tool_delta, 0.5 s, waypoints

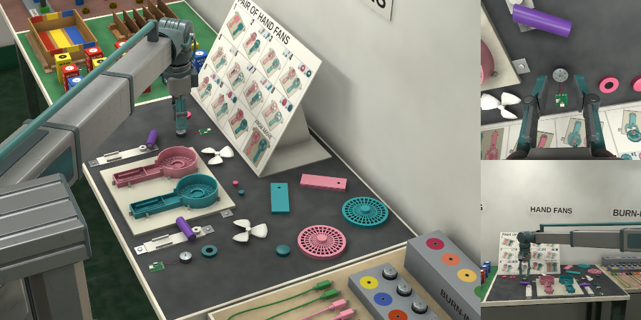R -157 1037 1646, 0 100 0, -25 0 97, 35. Camera 1084, -1 58 82, 100 1 0

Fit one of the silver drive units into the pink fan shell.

R500499523500500500500
